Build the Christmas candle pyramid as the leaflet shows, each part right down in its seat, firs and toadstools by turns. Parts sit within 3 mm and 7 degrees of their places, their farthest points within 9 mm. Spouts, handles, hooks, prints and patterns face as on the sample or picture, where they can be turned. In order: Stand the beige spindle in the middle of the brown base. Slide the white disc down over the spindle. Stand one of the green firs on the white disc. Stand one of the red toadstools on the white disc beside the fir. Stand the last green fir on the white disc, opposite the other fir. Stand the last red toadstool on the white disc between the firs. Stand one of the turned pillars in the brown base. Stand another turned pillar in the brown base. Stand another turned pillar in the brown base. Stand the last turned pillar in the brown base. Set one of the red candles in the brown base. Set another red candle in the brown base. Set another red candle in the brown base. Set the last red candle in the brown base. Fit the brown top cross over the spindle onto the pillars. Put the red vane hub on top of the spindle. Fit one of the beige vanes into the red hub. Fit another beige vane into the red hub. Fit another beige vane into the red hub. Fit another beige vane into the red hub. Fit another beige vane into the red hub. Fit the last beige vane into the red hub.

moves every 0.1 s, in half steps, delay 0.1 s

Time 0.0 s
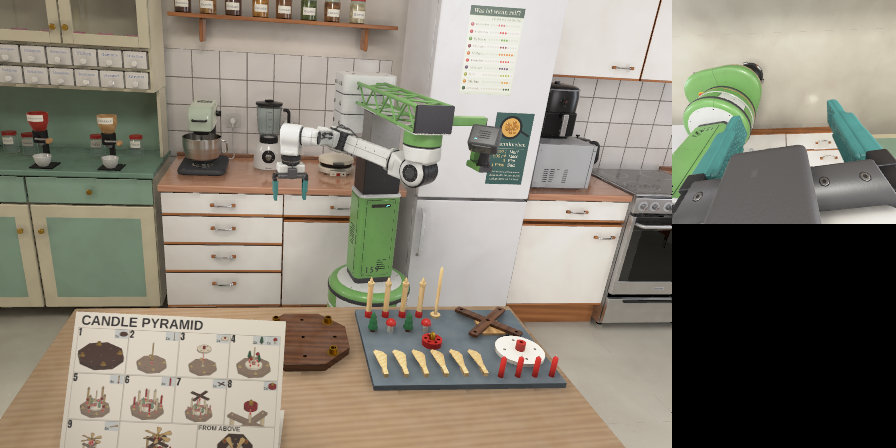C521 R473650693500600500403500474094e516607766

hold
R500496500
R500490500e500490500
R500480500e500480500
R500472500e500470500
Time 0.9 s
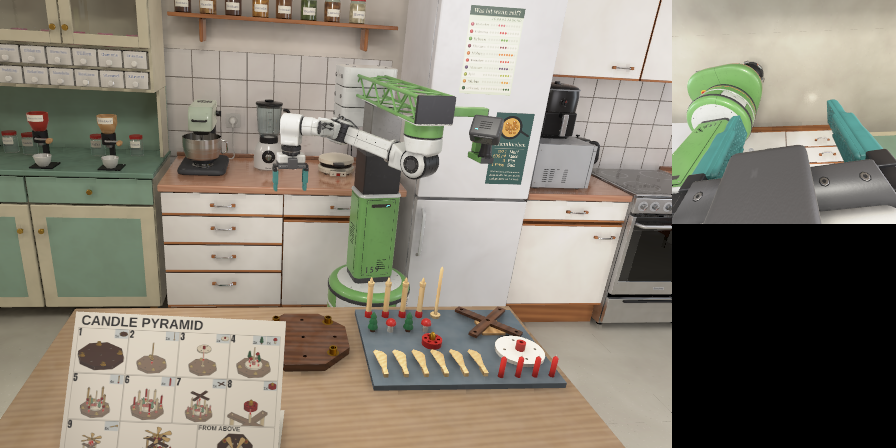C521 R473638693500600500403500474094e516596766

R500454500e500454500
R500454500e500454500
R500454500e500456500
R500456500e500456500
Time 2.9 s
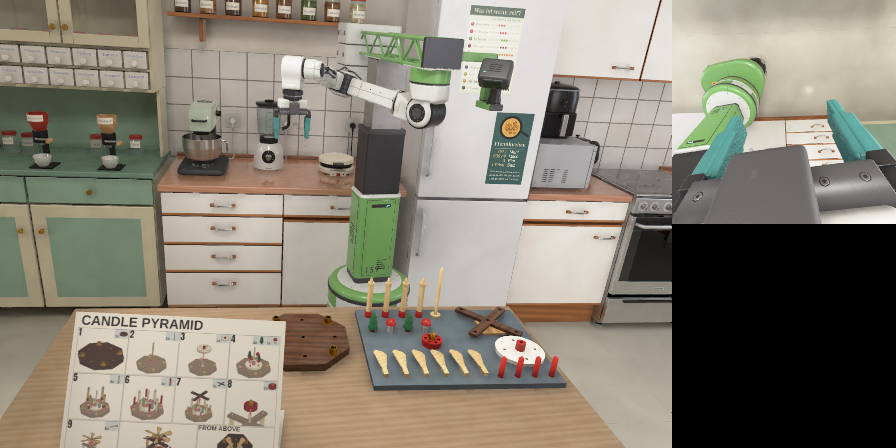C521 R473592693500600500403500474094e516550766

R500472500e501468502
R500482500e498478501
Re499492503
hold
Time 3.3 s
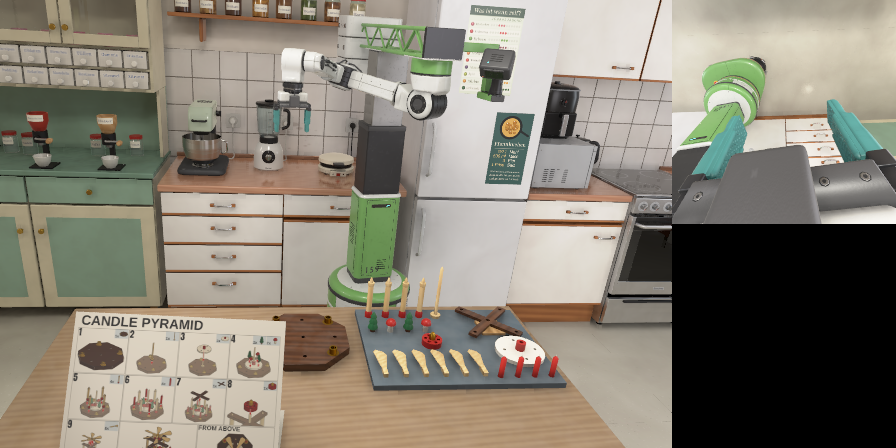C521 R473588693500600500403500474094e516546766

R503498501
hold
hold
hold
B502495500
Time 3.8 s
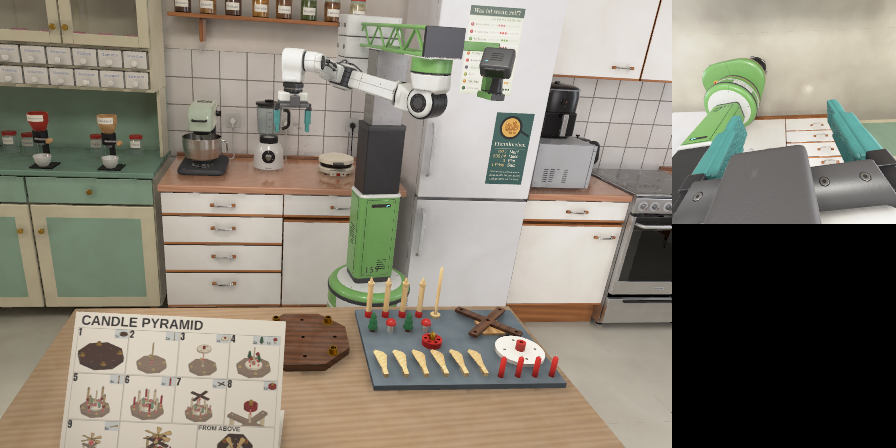C521 R473588693500600500403500474094e516546766

B505486501
R496500498 B509475502
B512465503
B515457504
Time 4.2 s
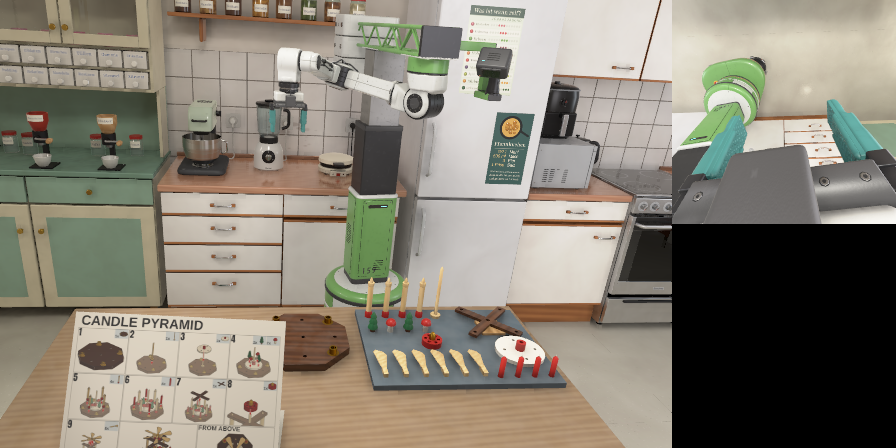C521 R467587688500600500404500474094e507546760

B518450505
B520445505
B520443505
B520443505
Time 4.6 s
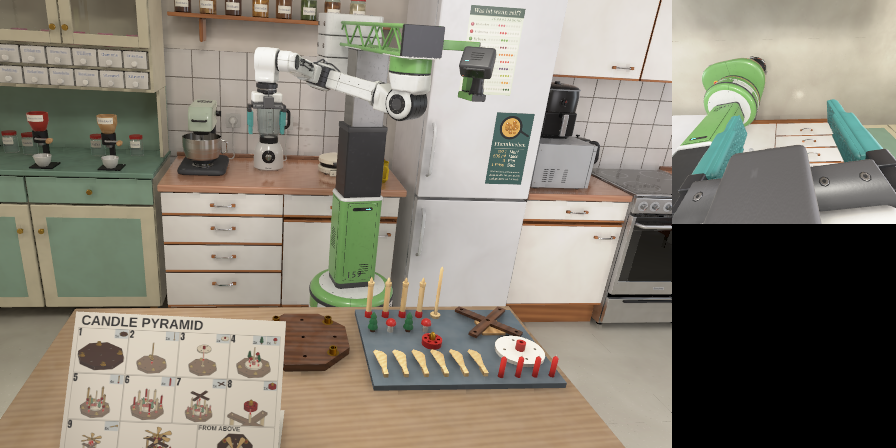C521 R448588672500600500404500472094e486546744

B520444505
B519447504
B517453504
B514461503
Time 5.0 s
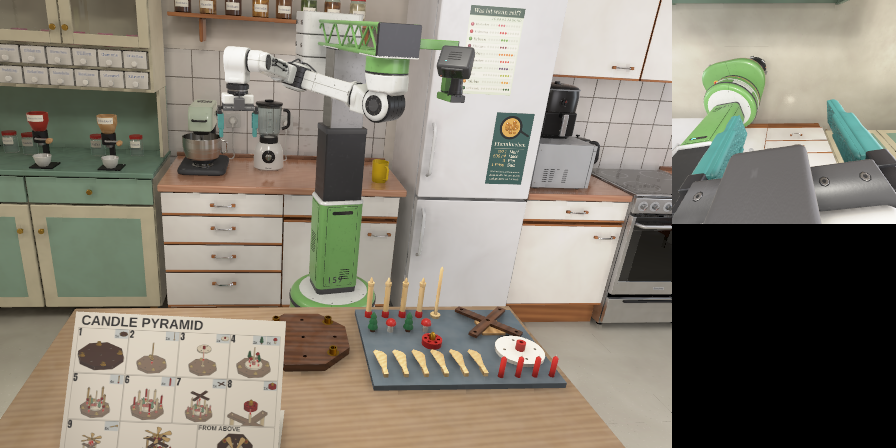C521 R428588656500600500404500471094e467546729

B510471502
B507481502
B503491501
hold
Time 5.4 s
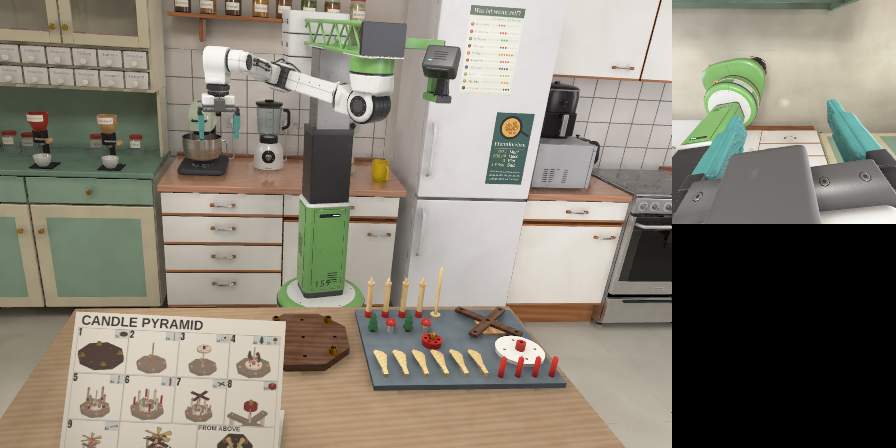C521 R419588648500600500405500470094e459546723

hold
hold
hold
hold
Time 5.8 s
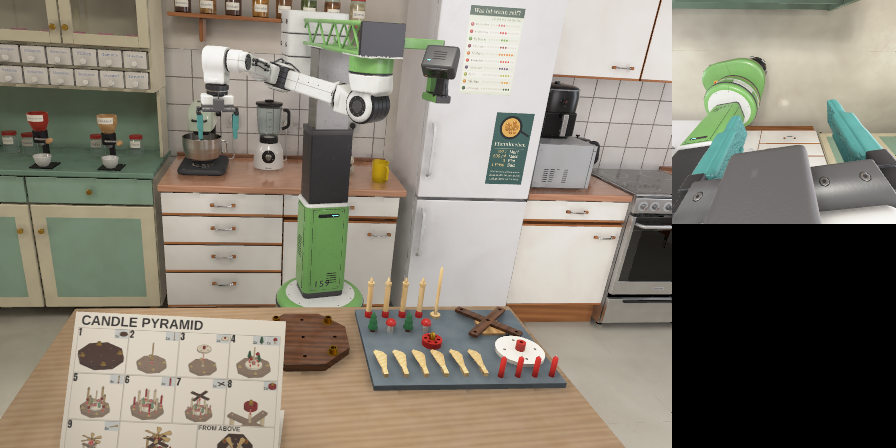C521 R419588648500600500405500470094e459546723

R504500491502504499500
R509502476501510497500
R515502454501518495500
R520504435502526492500
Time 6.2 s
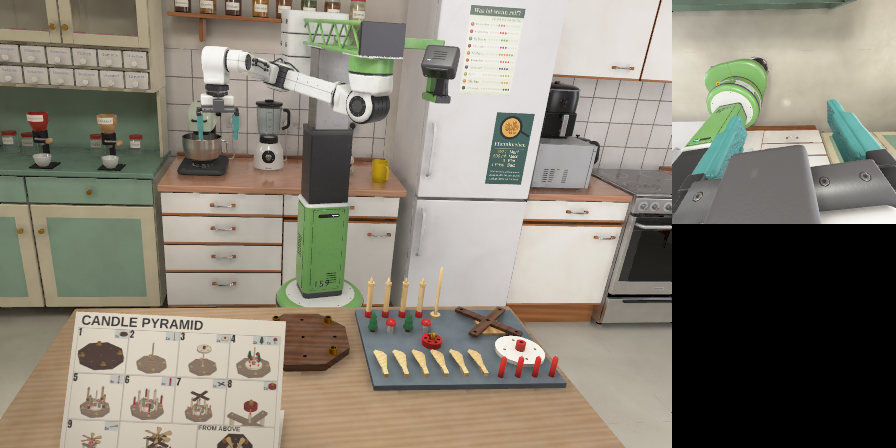C521 R420588645501600500403501475094e457545719

R524504419501532490500e468486438
R529506411500536488500e470484432
R530506408500538488500e471490431
R529506407500538488500e473496430
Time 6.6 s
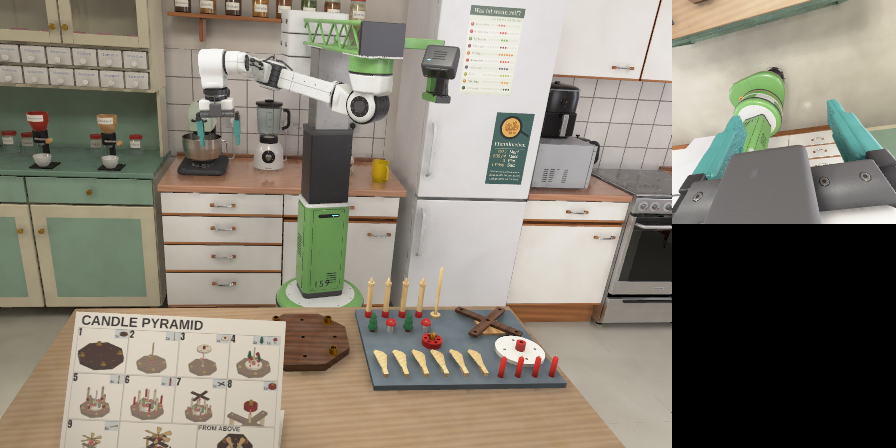C521 R425589630508600501400508496094e452543709

R529504407499536487500e477494428
R531506406497536488500
R529504407497536490500
R529504407496538489500
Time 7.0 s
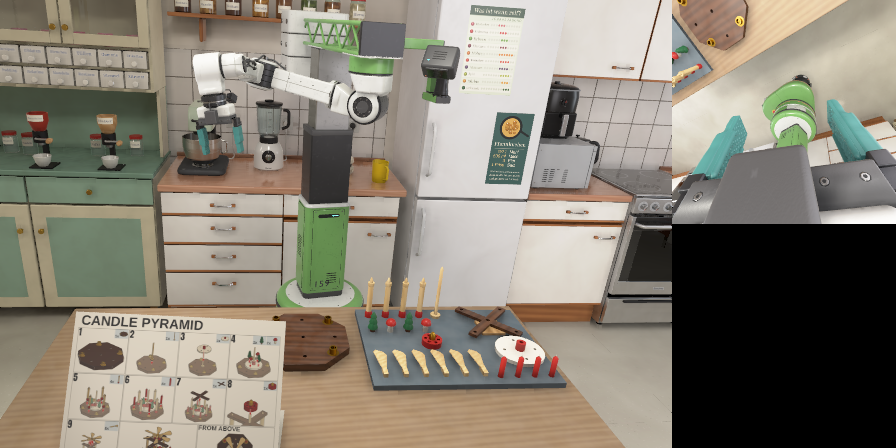C521 R431590610517599497404517523094e446542693

R529506407496538489500e490502439
R528506405494536490500e493500440
R528504405492536491500e494504441
R528504405492538491500e496508445
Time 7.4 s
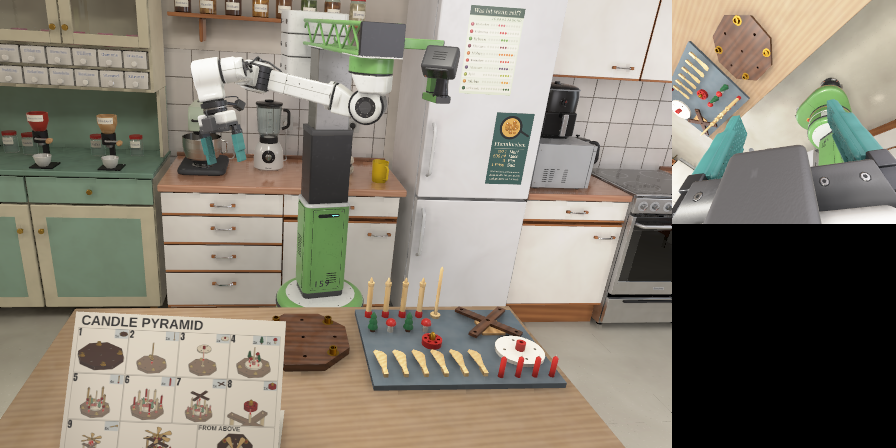C521 R438591587523596487418527550094e444543676

R528506405492538491500e497508444
R526506406492536491500e500506444
R525504404491536492500e502506448
R525502404489538493500e503506445
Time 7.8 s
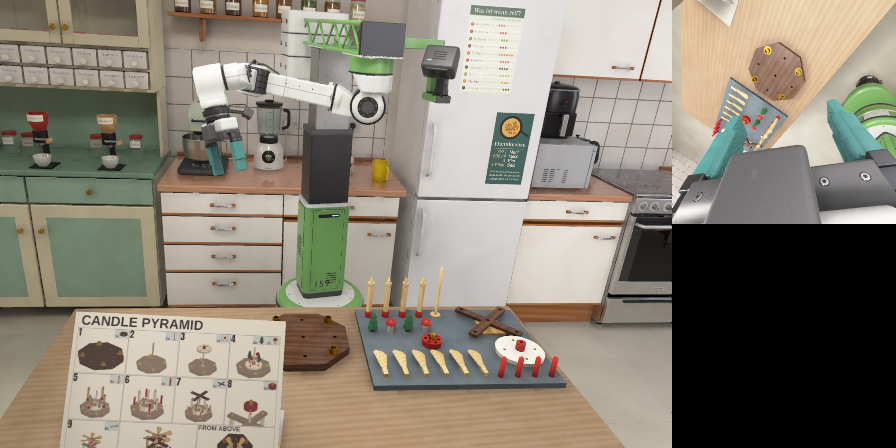C521 R444593569525594477434534567094e443544667

R525504404489538493500e505506449
R524504405490536494500e508506449
R524504405488536495500e509504444
R524504405488538495500e512502445
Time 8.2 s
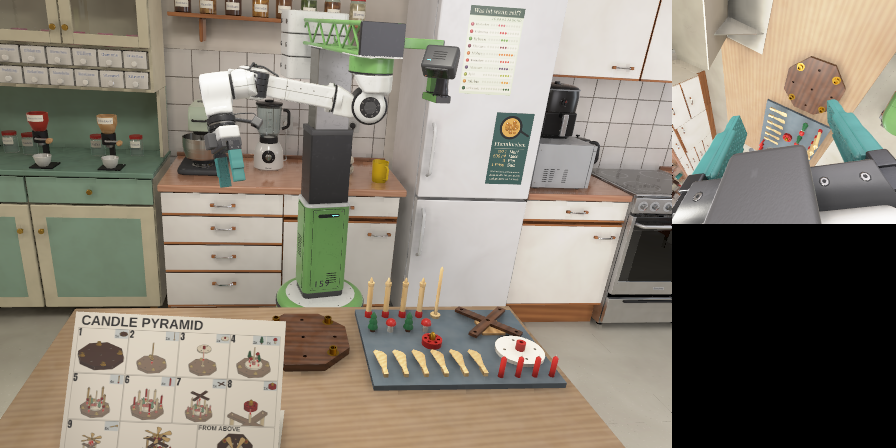C521 R449594548522591464456542580094e445545655

R524504405486538496500e513502444
R523504404487536498500e518502439
R521504405487536498500e521502437
R522504406487538498500e525502435
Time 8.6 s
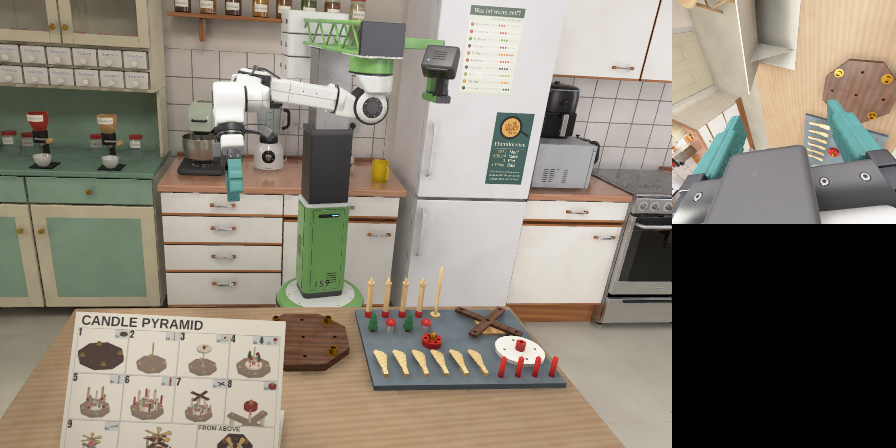C521 R455595525512586451484551585094e449546638

R520502407487538501500e528506433
R519502406487536501500e534508427
R519504406488536503500e541512423
R520504407488538503500e547516422
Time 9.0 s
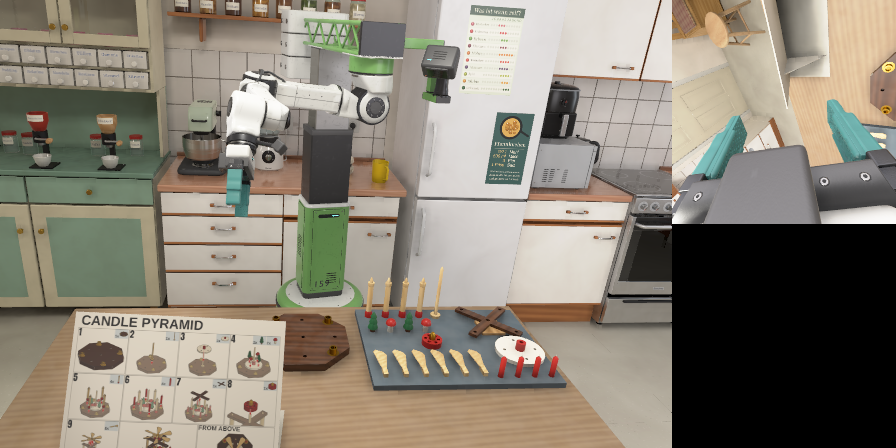C521 R459596507500582443504557582094e454547627

R520504407486538504500e555516419
R518502408487538505500e566516415
R518502408488538507500e579522413
R519502410488538507500e593528409
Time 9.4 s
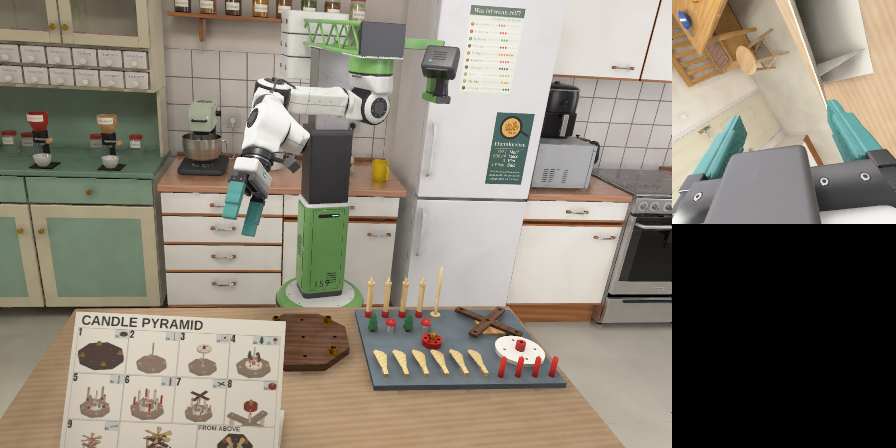C521 R464597485480576438527565571094e471551604

R516502417490534506500e605528411
R513502427490530506500e612528418
R508502447492522507500e597522441
R505500469496514505500
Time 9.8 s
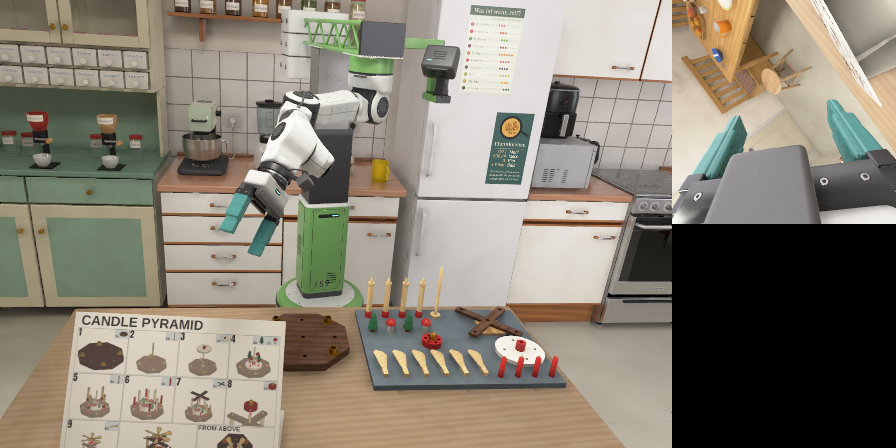C521 R468598467463571439540571558094e493556588

R500498488498508504500
R500498496
hold
hold
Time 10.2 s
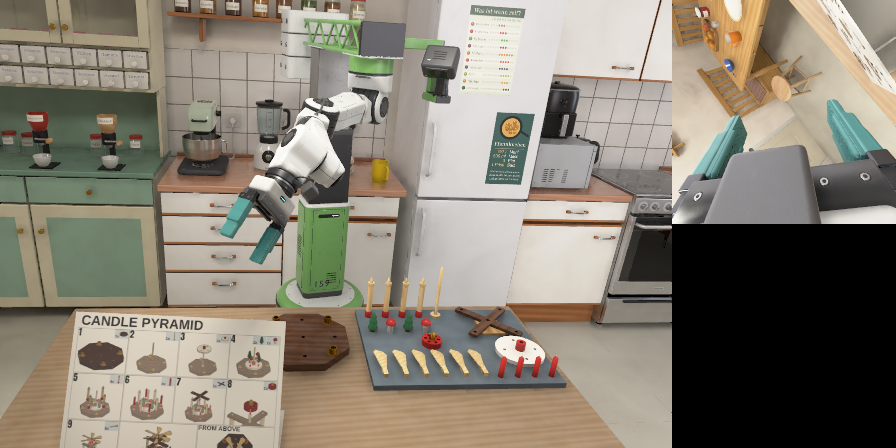C521 R468598465459569440542572555094e498558585

R499486503
R503474505502498499460
R517466509503496498460
R536468514503492498460
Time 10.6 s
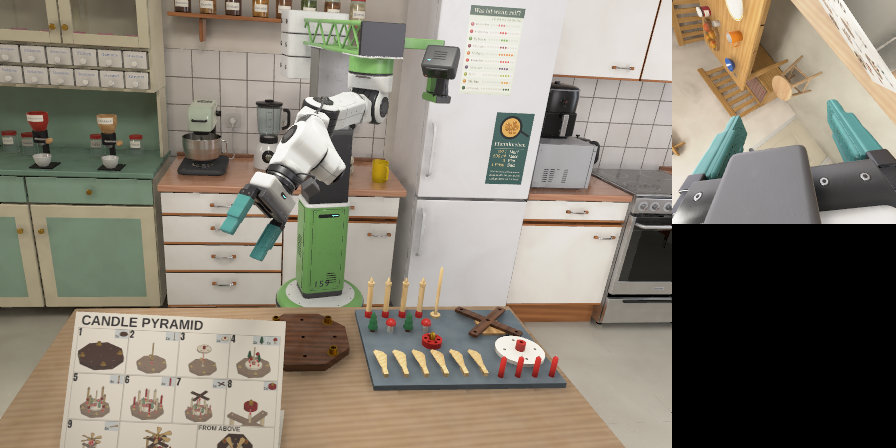C521 R469594465460569441541572556094e496555586

R557488527507486496500
R575514537509480495460e445482532
R585530547510476494460e444490535
R588538560512476493460e447494536
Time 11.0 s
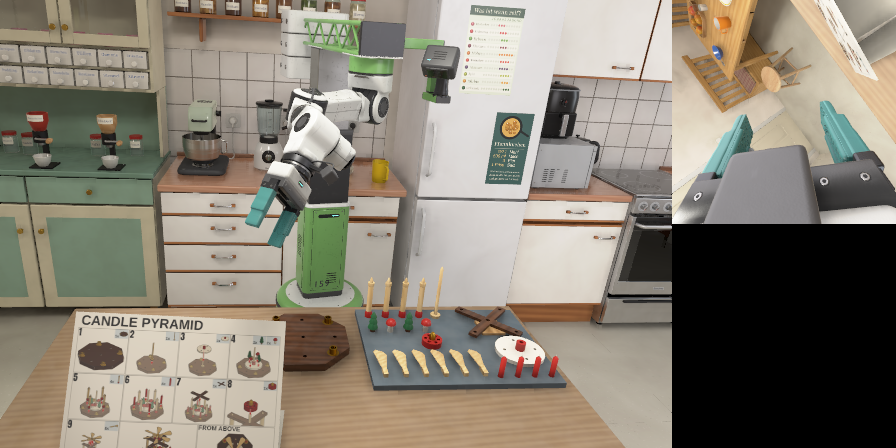C521 R480593470467573440537569562074e488552591

R588538567514474492462e451496535
R585538571515474494500e460498530
R583538572516474495500e468498525
R583538574516474495500e472502523
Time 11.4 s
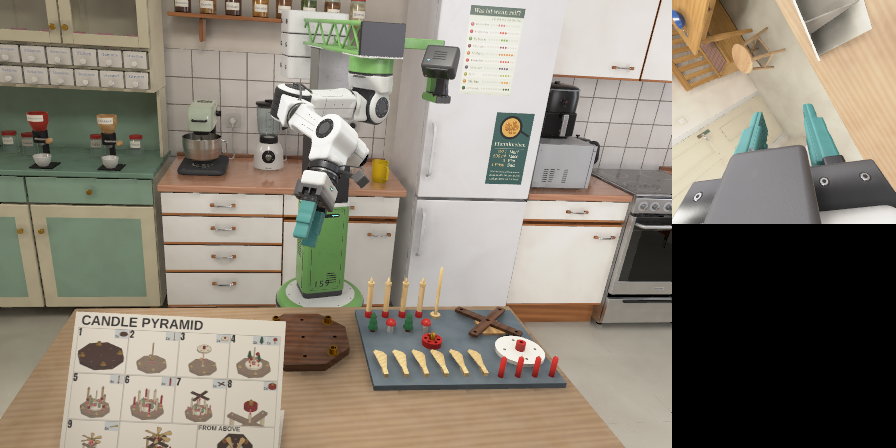C521 R500602485482580442526560576034e476550599

R581538575514474496500e475502521
R579538576514474496500e479502519
R578536577517472497500e485504514
R577536580517472497500e491506508
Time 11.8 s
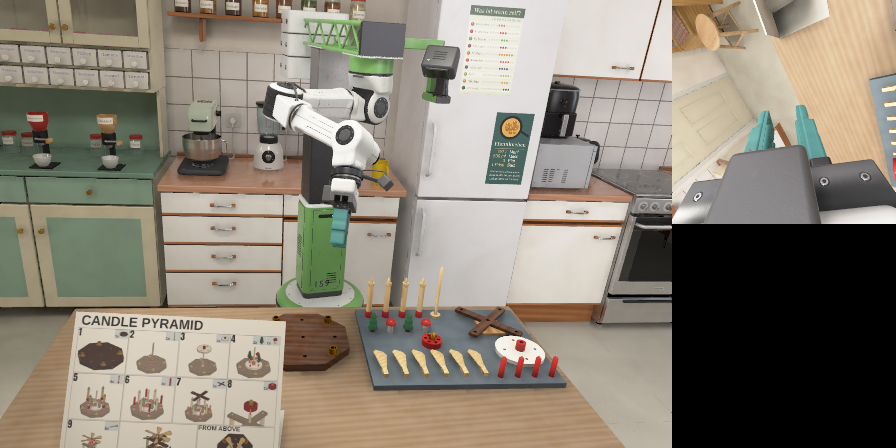C521 R517609502495586449511552585027e472551603

R577536580515474498500e492504507
R575538581514474501500e498506501
R575536581514474501500e500500500
R575534581514474501500
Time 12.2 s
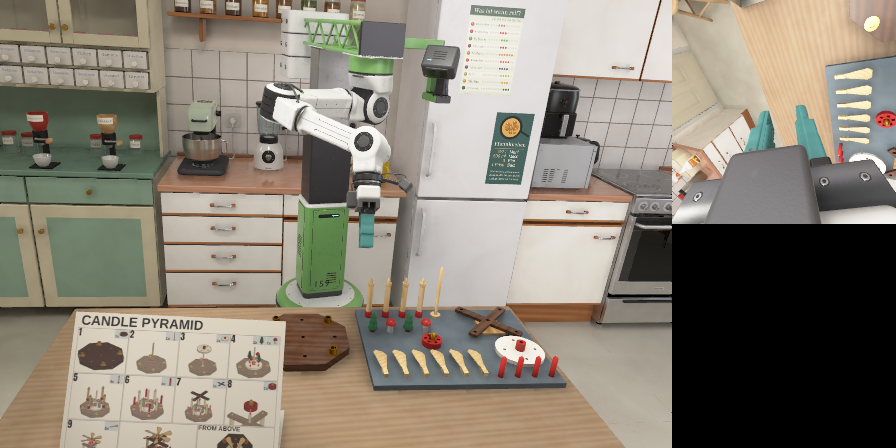C521 R531616517503590457496543590027e471552604

R573534582515474503500
R572534583515474503500e514508487
R569534583515474503500e518504483
R569532583514474504500e523504480
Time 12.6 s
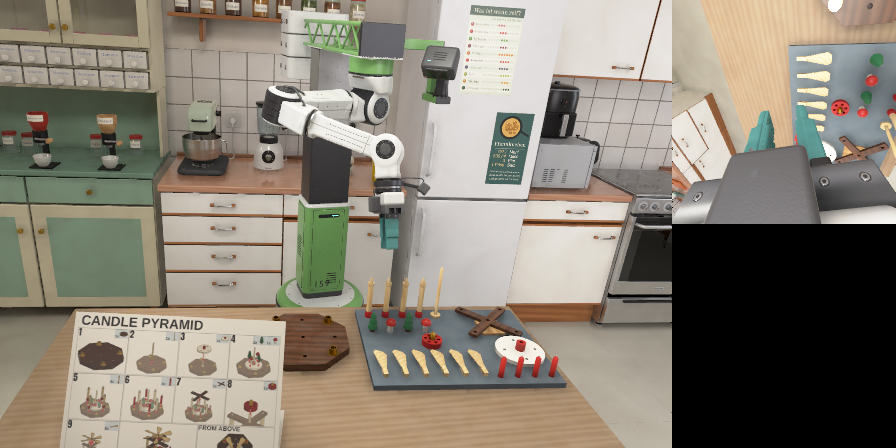C521 R549625536509595469476532591027e474553601

R572532583514472504500e532504475
R570536584515472505500
R569530583513474506500
R567532584511474507500
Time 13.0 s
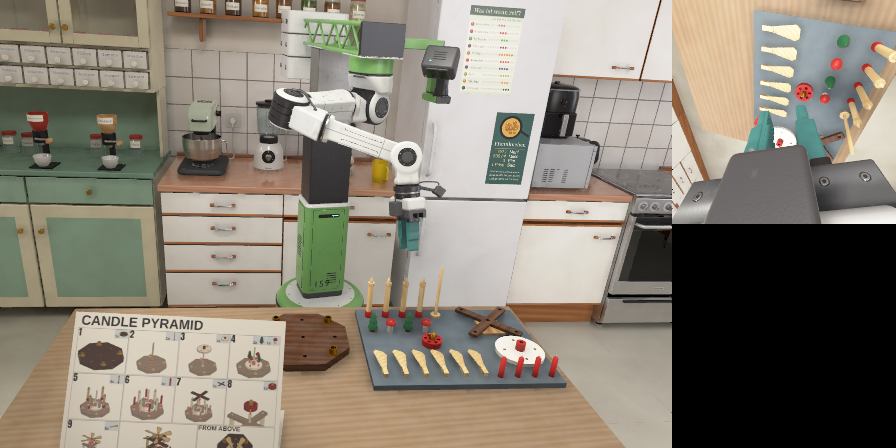C521 R562631552511597479459523588027e479554597

R567532584511474507500e552514465
R565532585512474509500e560510460
R565532585512474509500e568514462
R564532583512474509500e574520464
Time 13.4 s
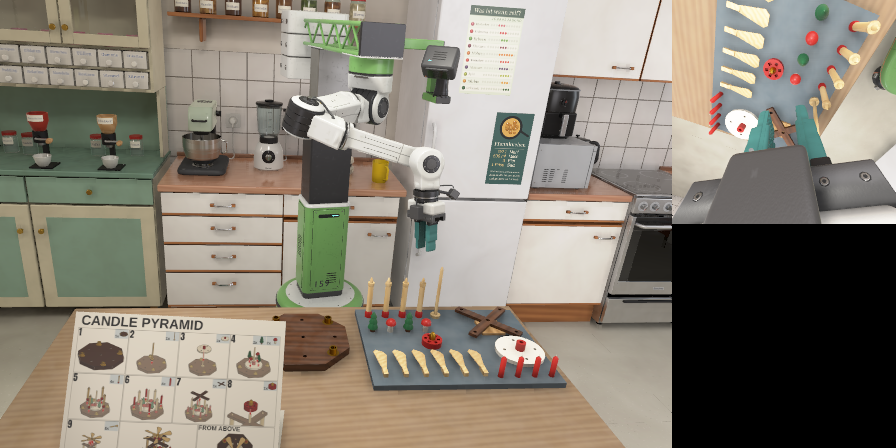C521 R578639572507599491439512579027e494559588

R563534581509474508500e582524466
R560540576509476508500e582528471
R546550559507482508500e567536480
R528562539505488504500e550544490
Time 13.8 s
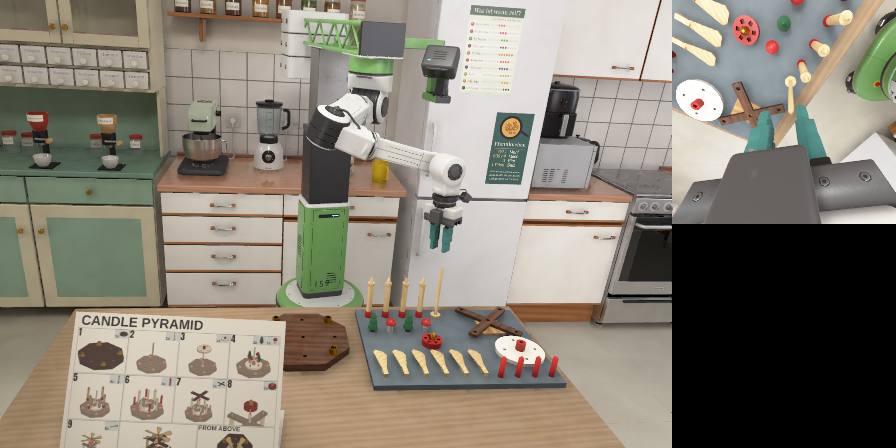C521 R591647589502600499425502567027e510565581

R514552520
R506534506500498500500
R500516500
R500506500
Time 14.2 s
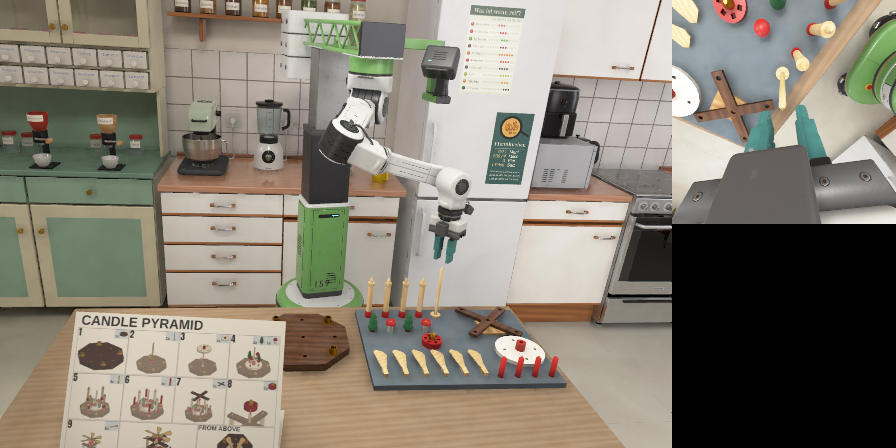C521 R594657592500600500423500564027e513571581

hold
hold
R500506500
R500514500
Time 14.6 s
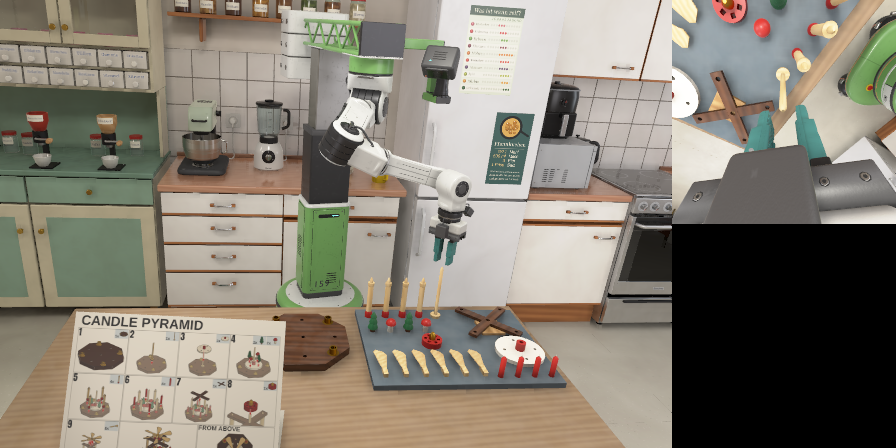C521 R594658592500600500423500564027e514571581

R500526500
R500536500
R502544499
R500542500e506522503
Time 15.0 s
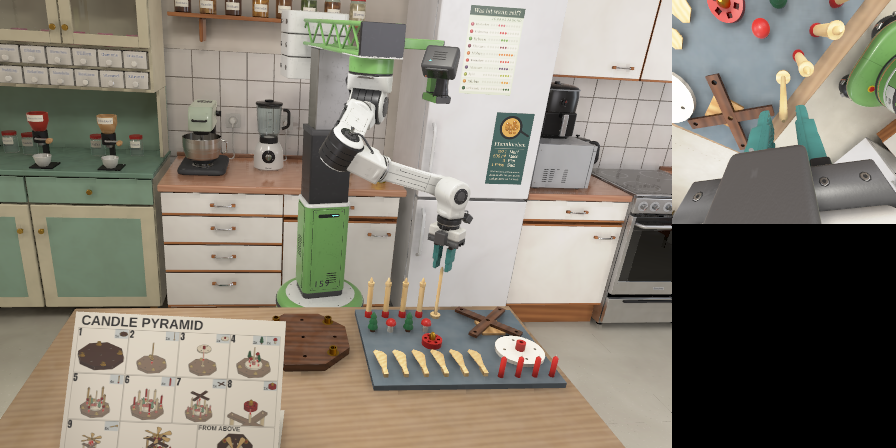C521 R594665592500600500423500564027e514577582

R500530500500500500500
R500520500
hold
hold
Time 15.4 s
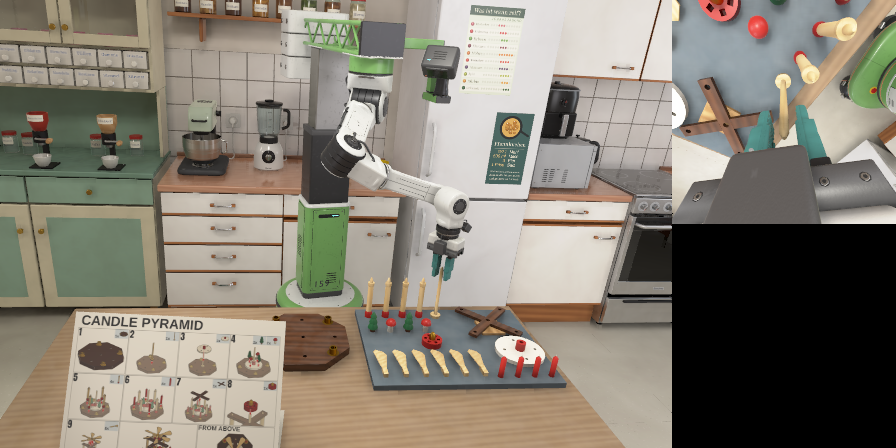C521 R594670592500600500423500564027e515579582

hold
R500500500500500500472
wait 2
R498498501
hold
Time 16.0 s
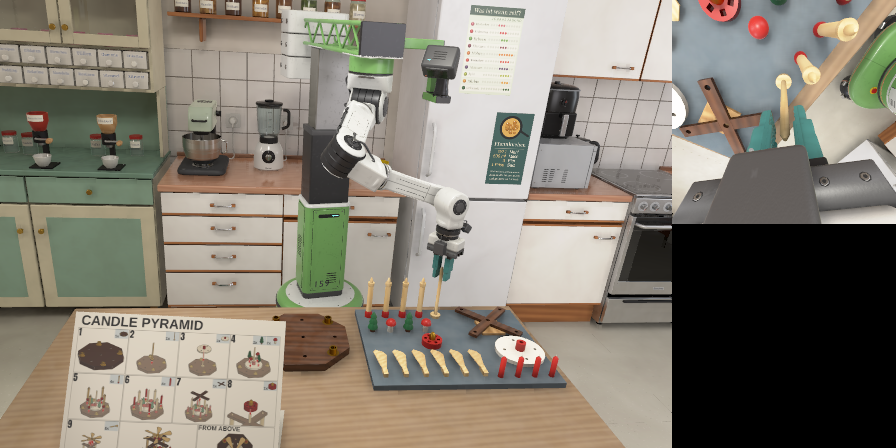C521 R594670592500600500423500564014e515579582

hold
hold
hold
R500492500
R500480500
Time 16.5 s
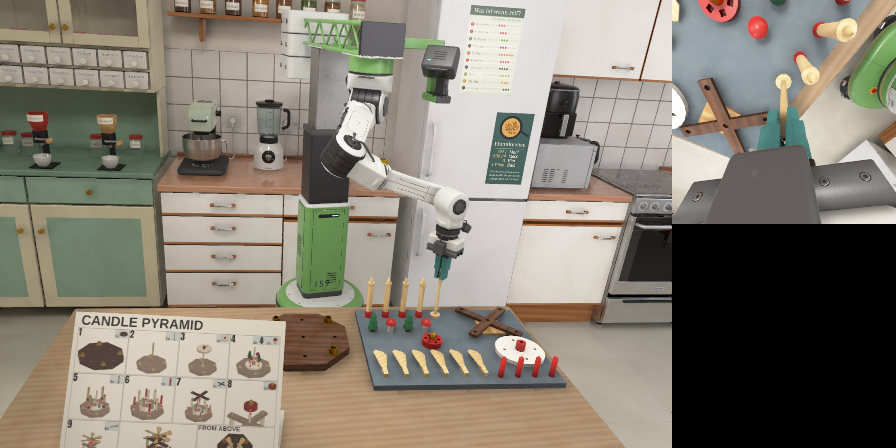C521 R594670592500600500423500564009e515579582

R498458497
R494432490e483450494
R480420474e475436496
R465424451500498500500e458434504
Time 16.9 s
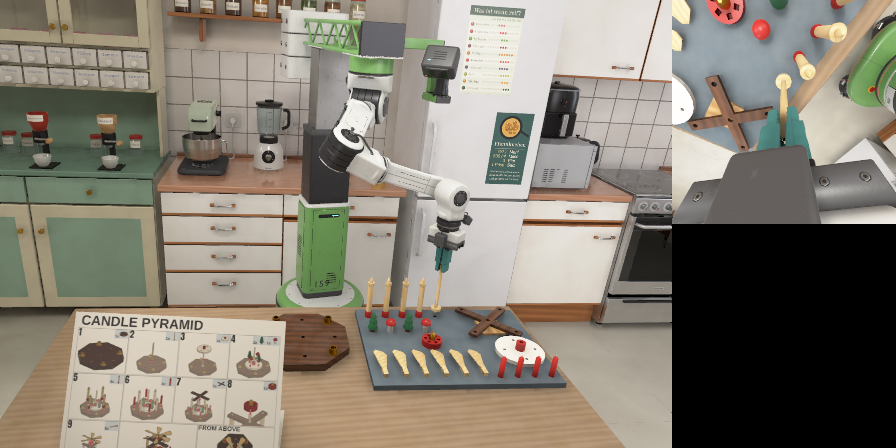C521 R594661591500600500423500564009e513573582

R449442432e444440512
R437462423500498500500
R423478424501496502500
R412486433501496502500e434474527
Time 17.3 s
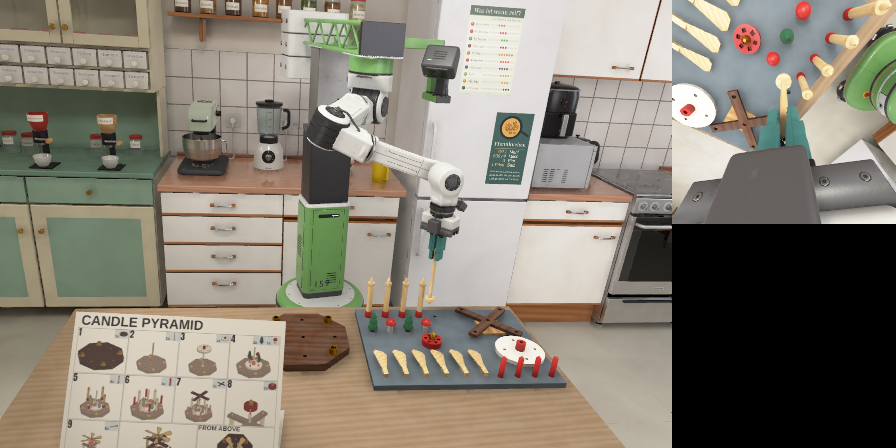C521 R582648576500600500422500562009e499560585

R405492444500496500500e431472533
R399496454500494500500
R395500459
R395502466500496500500e437488543
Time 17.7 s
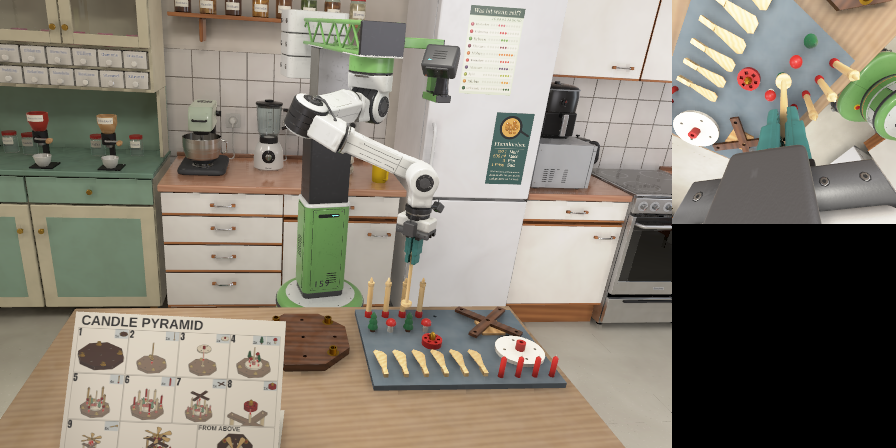C521 R564647566500600500420500560009e488556591

R393504472500494500500e438484545
R393504475498494501500e442488548
R392506477498496501500e448486546
R391510480500496500500
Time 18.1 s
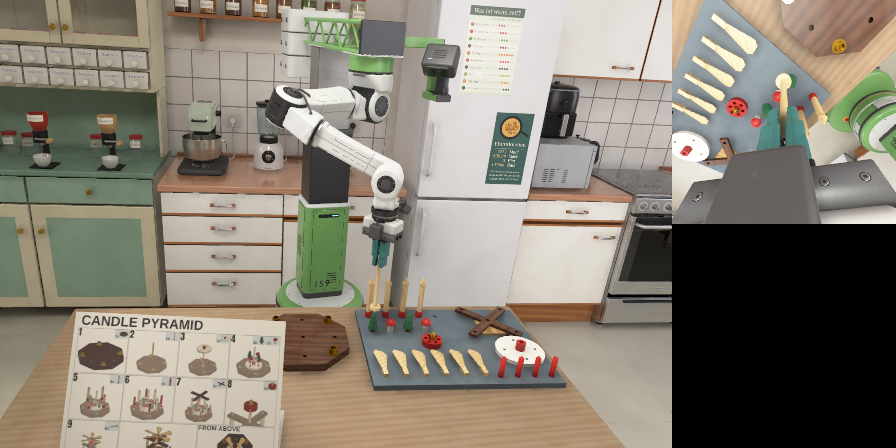C521 R538648558500600500417500556009e472553603

R391504480500494500500
R390510486500494500500e458496547
R391512487500494500500e468494540
R393514488501496502500
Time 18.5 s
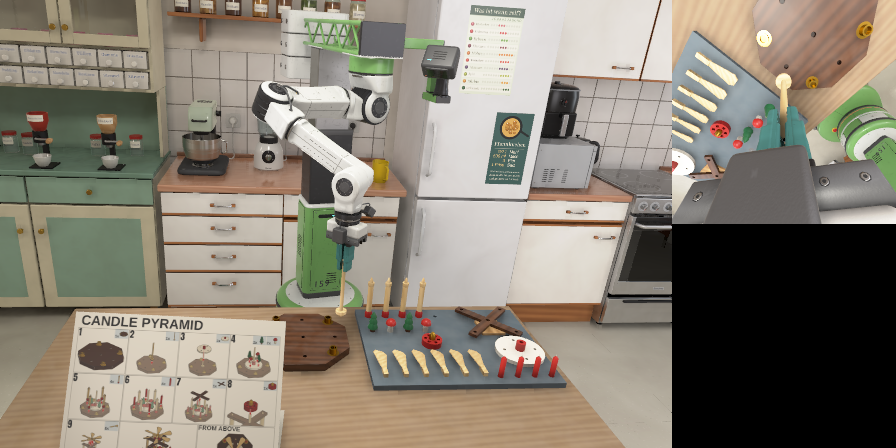C521 R514650555500600500415500553009e463552613

R408528489501496502500
R431548494500496500500
R459552496
R483542498
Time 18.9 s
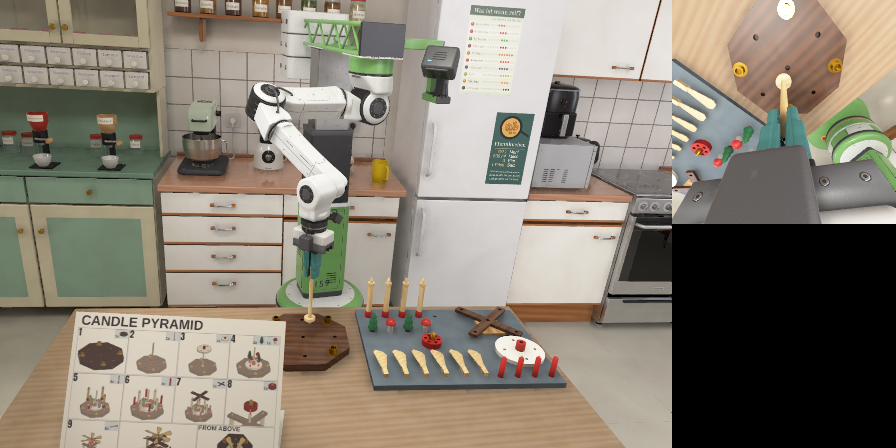C521 R497658553500600501414500550009e459558618

R497526499
R500512500
hold
hold
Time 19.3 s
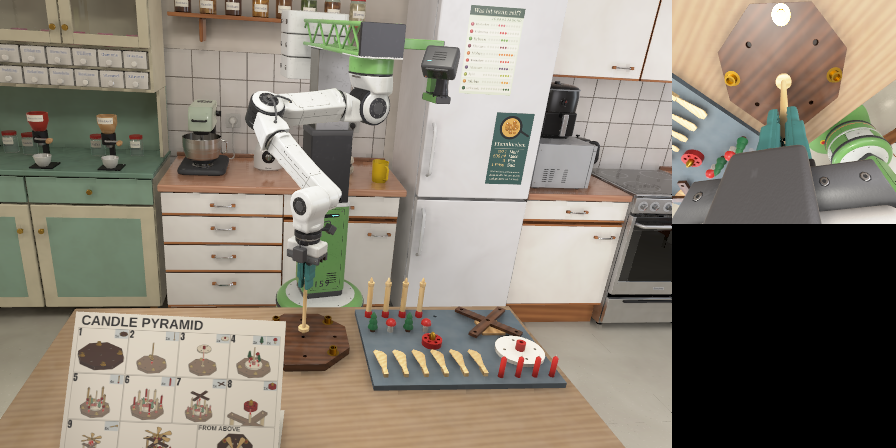C521 R495663552500600500414500550009e459560617

hold
R501506502e502500496
R502514499e504502495
R502518499
R500518500
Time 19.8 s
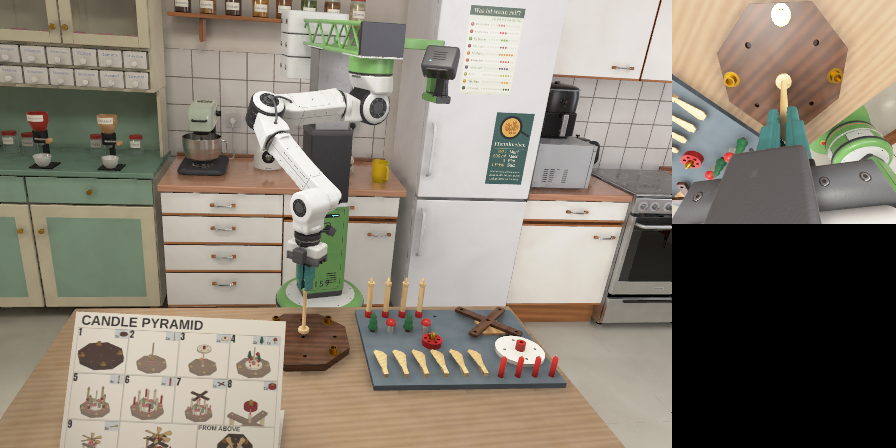C521 R495664552500600500414500550009e460560617

R498518501
R500516500
R501510502
hold
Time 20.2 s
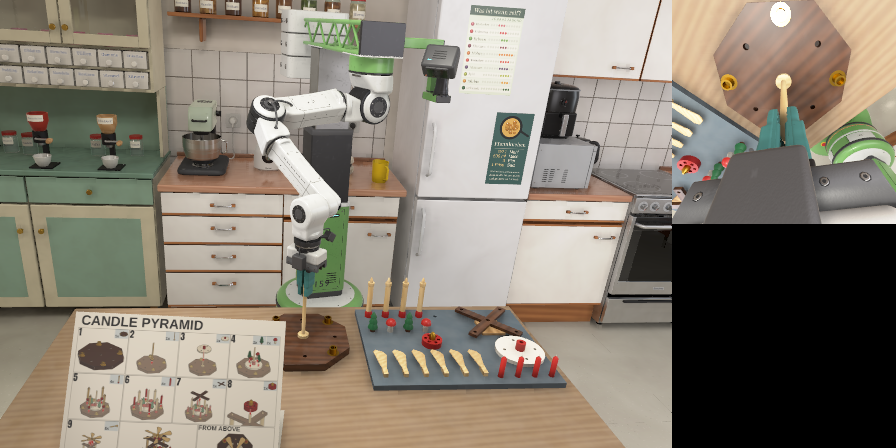C521 R495668552500600500414500550009e460564616

hold
hold
R500500500
R500498500500500500517
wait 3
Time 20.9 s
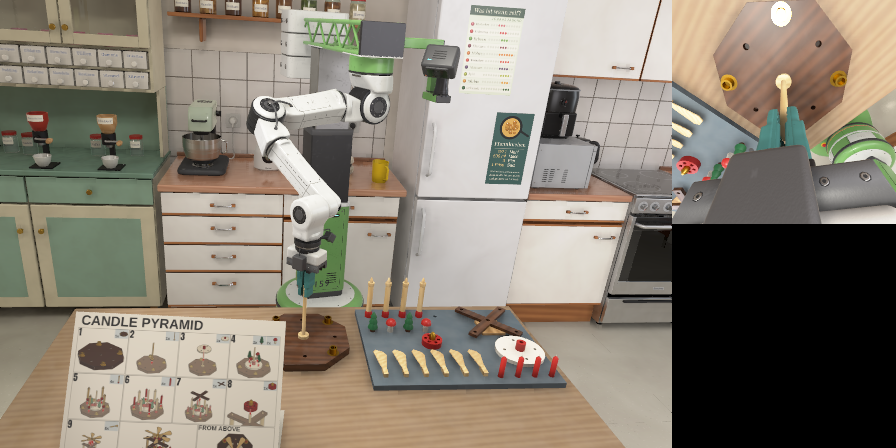C521 R495668552500600500414500550009e460564616

hold
hold
hold
hold
R500496500
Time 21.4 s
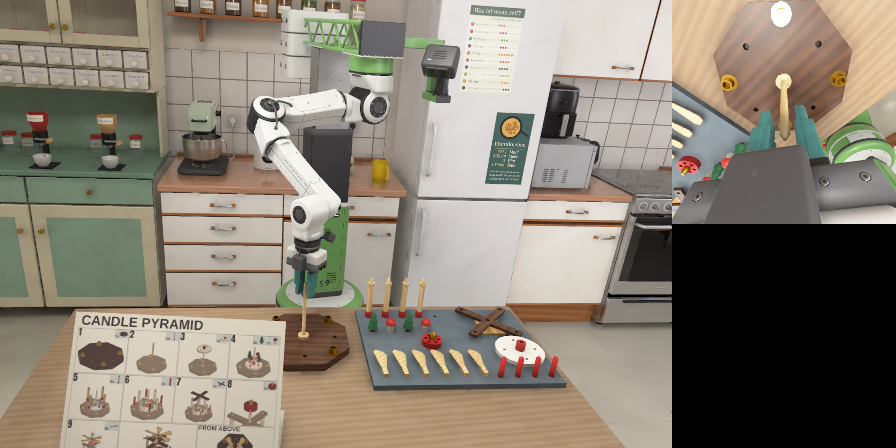C521 R495668552500600500414500550026e460564616

R500486500
R500470500
R502444499
R506422499500498500519
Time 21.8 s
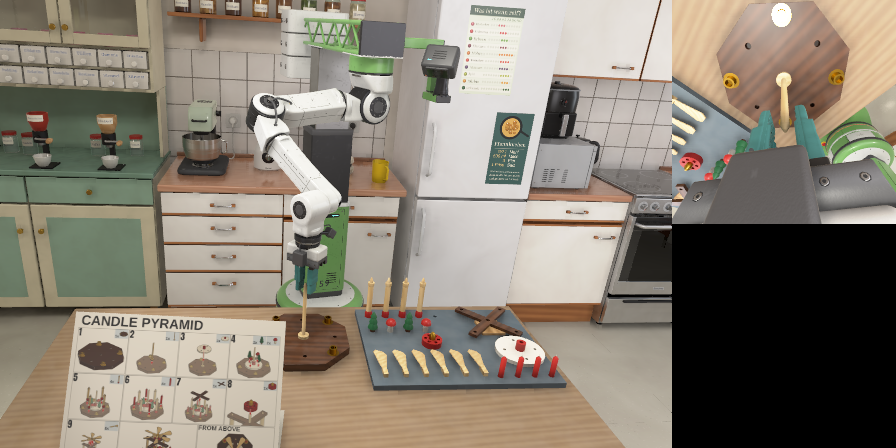C521 R495664552500600500414500550026e460562617

R520424495498496501500e503442498
R541442490495494503500
R567472484491488505500
R587498479488484507500
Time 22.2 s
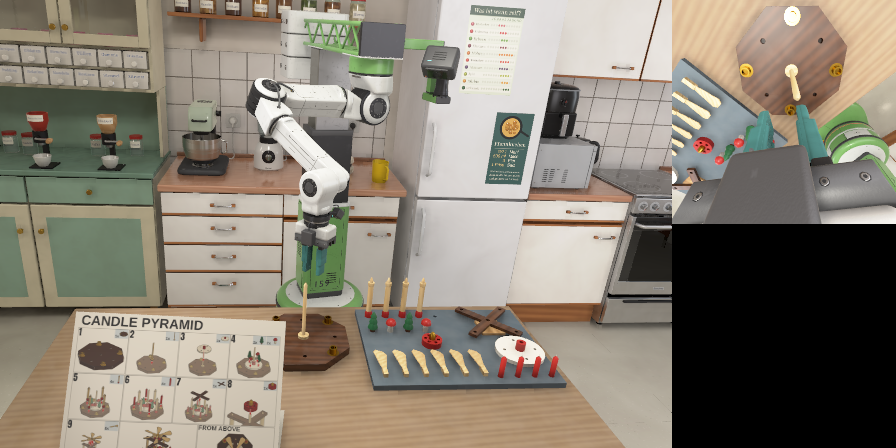C521 R504649550498600496411500546038e461551615

R602516476485482506500
R606522475485482506500e547526445
R605522478485482506500e553526444
R608522479484482505500e557532446
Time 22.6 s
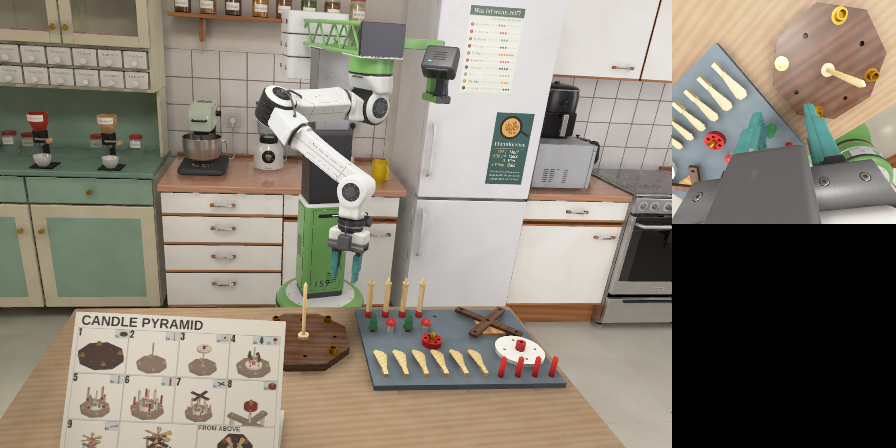C521 R526653545494599485406499533045e471556603

R607524481484482505500
R608524483483480503500
R609524485483480503500e566536455
R608522486483482503500
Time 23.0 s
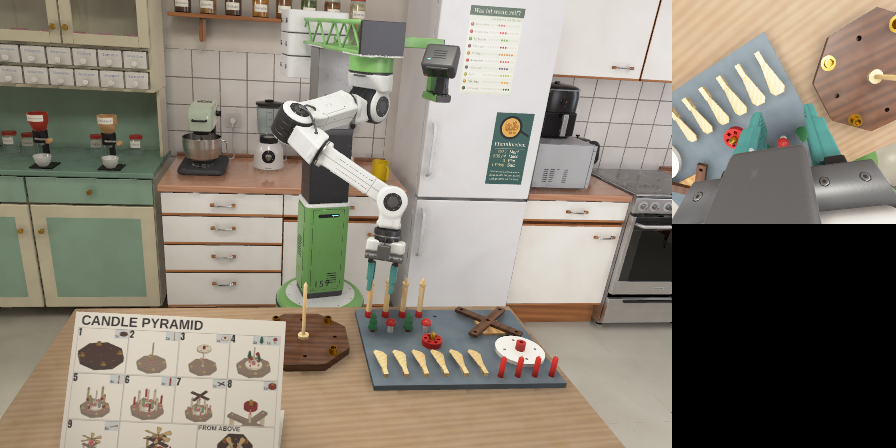C521 R546658542494596474402500522045e481563596

R610520489483482503500
R609520492482482501500e576542467
R610522494482482501500e578538471
R611522496484480500500e580536474
